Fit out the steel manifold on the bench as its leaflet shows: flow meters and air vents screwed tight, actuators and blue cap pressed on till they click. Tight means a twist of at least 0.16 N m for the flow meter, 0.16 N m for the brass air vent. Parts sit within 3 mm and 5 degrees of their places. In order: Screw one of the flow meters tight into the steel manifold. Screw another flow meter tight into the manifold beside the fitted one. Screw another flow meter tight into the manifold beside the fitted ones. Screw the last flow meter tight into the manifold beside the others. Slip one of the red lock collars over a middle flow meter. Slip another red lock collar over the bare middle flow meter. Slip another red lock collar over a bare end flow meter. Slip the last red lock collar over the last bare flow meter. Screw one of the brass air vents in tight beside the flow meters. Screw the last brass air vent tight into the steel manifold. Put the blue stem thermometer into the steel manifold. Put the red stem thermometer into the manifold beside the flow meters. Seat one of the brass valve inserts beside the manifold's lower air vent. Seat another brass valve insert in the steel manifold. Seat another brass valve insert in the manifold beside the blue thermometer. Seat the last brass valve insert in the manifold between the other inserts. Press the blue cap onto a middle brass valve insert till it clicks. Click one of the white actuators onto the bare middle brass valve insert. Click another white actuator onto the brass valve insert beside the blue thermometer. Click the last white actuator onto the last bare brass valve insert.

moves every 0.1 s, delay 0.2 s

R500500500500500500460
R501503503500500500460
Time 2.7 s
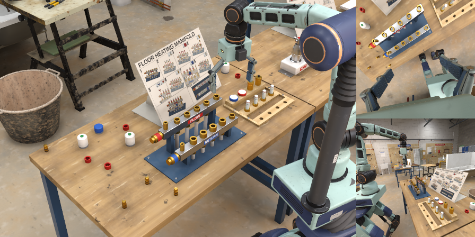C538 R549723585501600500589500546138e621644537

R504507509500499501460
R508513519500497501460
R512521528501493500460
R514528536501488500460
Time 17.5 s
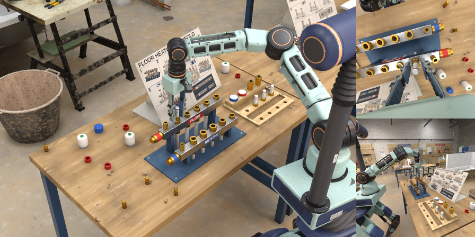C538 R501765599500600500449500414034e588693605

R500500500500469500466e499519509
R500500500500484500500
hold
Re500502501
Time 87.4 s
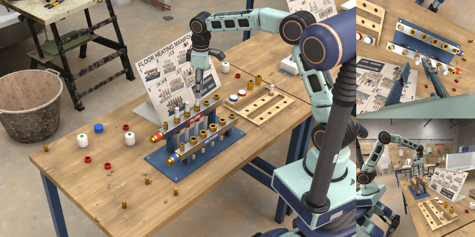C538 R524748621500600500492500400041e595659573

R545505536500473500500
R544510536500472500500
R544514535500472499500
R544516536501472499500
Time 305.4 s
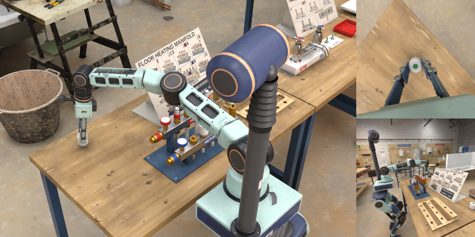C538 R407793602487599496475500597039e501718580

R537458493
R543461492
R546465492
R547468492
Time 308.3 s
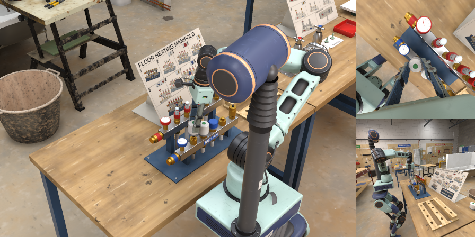C538 R517765583487599496475500597039e613693570

R500510500
R500513500
R500514500
R500514500
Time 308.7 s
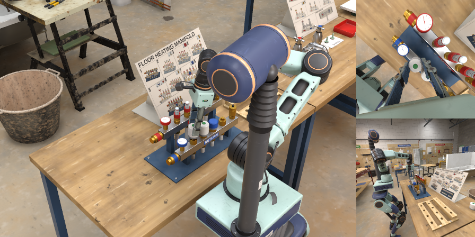C538 R517769583486599497475500597039e613695570

R500510500
R500508500
R499509500
hold
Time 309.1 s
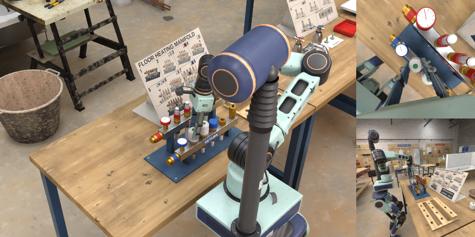C538 R517773583486599497475500597039e613695571

hold
R500503500e500503502
R500498499e500501500
R500497499e499500500
hold
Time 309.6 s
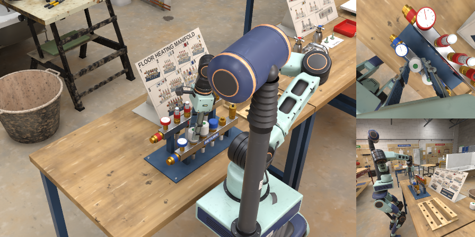C538 R517773583486599497475500597039e613696571

hold
R500498500500500500510
R500499500500500500509
hold
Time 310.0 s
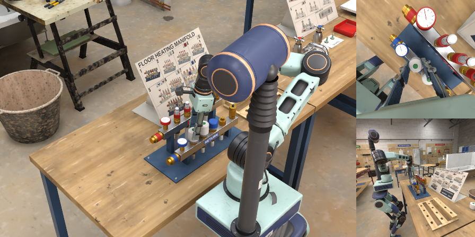C538 R517773583486599497475500597039e613696571

hold
R500501500
hold
hold
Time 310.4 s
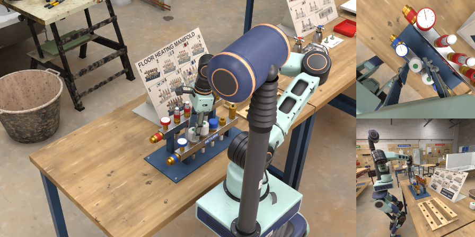C538 R517772583486599497475500597048e613696571

hold
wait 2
R500493500500500499500
R500485500
R500475500
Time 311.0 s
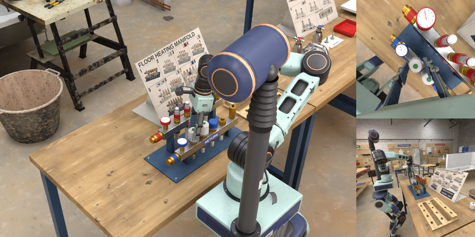C538 R517771583487599497475500597048e613695571

R500468500
R500472500
R499482500499500500500
R500491500
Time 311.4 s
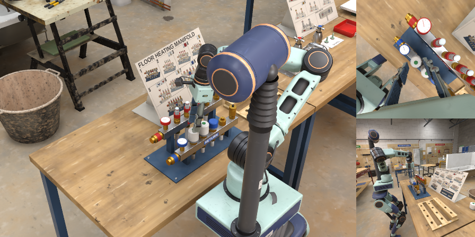C538 R517760583487599497475499597048e612691568

R500498500
hold
hold
hold
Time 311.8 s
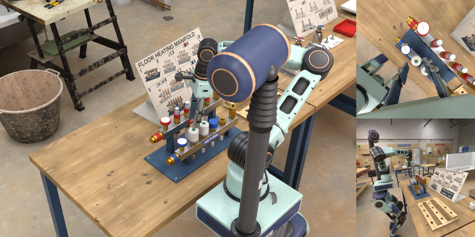C538 R517757583487599496475500597048e612690568

B500498500
B500494500
B500490500
B500487500
B500484500
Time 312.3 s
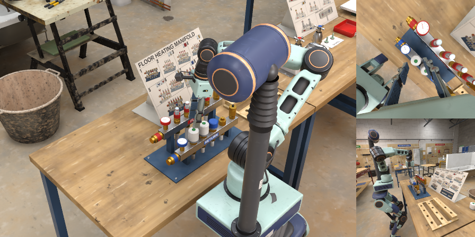C538 R518757584487599496475500597048e614690570

B501480500
B501477500
B500474500
B500471500
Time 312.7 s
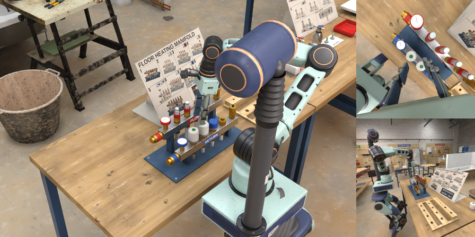C538 R523757590487599496475500597048e620690576

B501469500
B501467500
B500465500
B500464500
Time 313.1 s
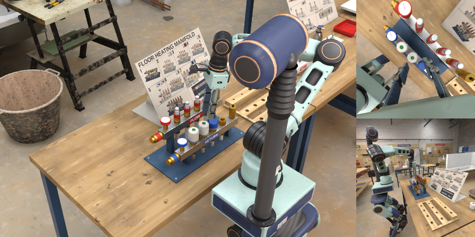C538 R533758599487599496475500597048e629690585

B501462500
B501462500
B501462500
B500462500
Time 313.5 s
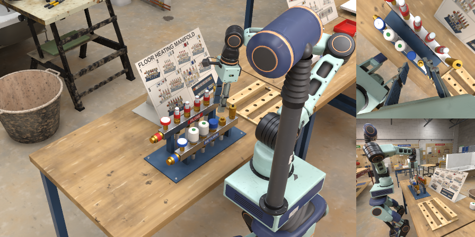C538 R546758612487599496475500597048e641690597

B500462500
B501463500
B501465500
B501466500
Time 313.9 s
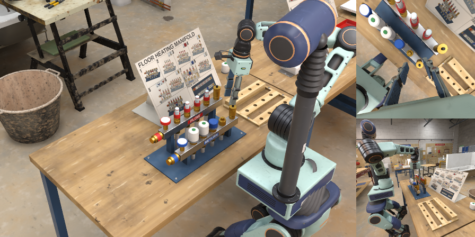C538 R556757622487599496475500597048e653690609

B500469500
B500471500
B500473500
B501476500
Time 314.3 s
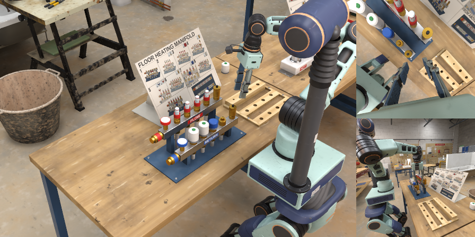C538 R566758632487599496475500597048e663690619

B501479500
B500483500
B500486500
B500490500
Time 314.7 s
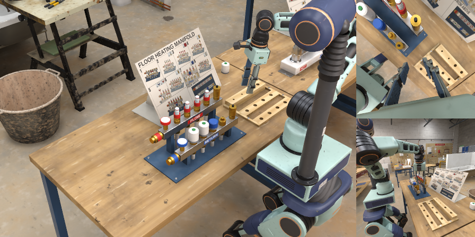C538 R573758640487599496475500597048e669690625

B500493500
hold
hold
hold
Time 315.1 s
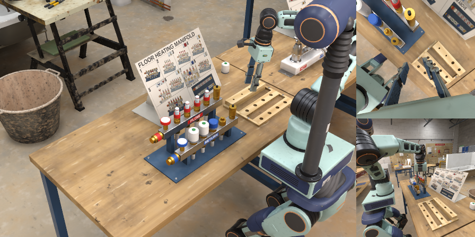C538 R576758642487599496475500597048e672690627

R499502507500500500507
R498504517500501500500
R495507531500504500500
R493510543500507500500
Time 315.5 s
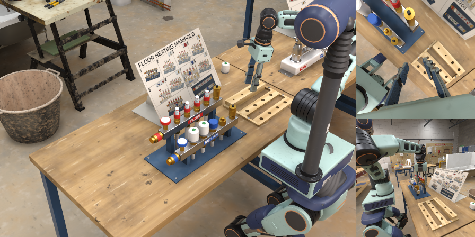C538 R576758644487599496475500597053e670691629

R491513551501510500500e484506518
R491513554501513500500e482508519
R491514556501515500500e480508519
R491514556501515500500e479508518
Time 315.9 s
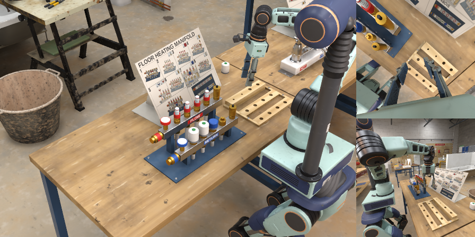C538 R573763663487599497487501599055e663693636

R490514556502515501500e477509519
R490514556502515501500e476511519
R491515556502515500500e474513519
R491516556501515500500e471515519
